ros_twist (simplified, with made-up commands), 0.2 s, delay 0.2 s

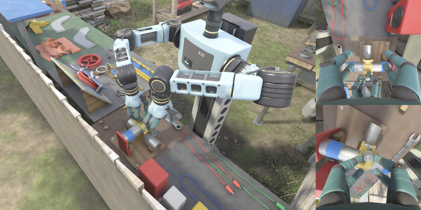R 450 41 150, -12 17 -98, -82 -58 0, 21, tips 18 -18 131, 19 19 131, -19 19 131, -19 -19 131. L 435 174 216, 0 0 -100, 98 18 0, 70, tips 18 43 131, 19 -43 132, -19 -43 131, -19 43 132. Base. Camera 714 557 809, -40 -57 -72, -83 55 2

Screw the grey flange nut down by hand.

right_twist: {linear: {x: 0.030, y: 0.010, z: -0.002}, angular: {x: 0.01, y: 0.03, z: -1.84}}
right_gripper: {position: 0.002}
right_thumb: {thumb_x: 0.005, thumb_y: 0.003, thumb_z: -0.004}
right_index: {index_x: 0.000, index_y: -0.005, index_z: -0.005}
right_middle: {middle_x: 0.000, middle_y: -0.005, middle_z: -0.005}
right_ring: {ring_x: 0.000, ring_y: 0.003, ring_z: -0.005}
left_twist: {linear: {x: 0.000, y: 0.000, z: 0.000}, angular: {x: 0.00, y: 0.00, z: 0.00}}
left_gripper: {position: 0.070}
left_thumb: {thumb_x: 0.000, thumb_y: 0.000, thumb_z: 0.000}
left_index: {index_x: 0.000, index_y: 0.000, index_z: 0.000}
left_middle: {middle_x: 0.000, middle_y: 0.000, middle_z: 0.000}
left_ring: {ring_x: 0.000, ring_y: 0.000, ring_z: 0.000}
cmd_vel: {linear: {x: 0.000, y: 0.000}, angular: {z: 0.00}}
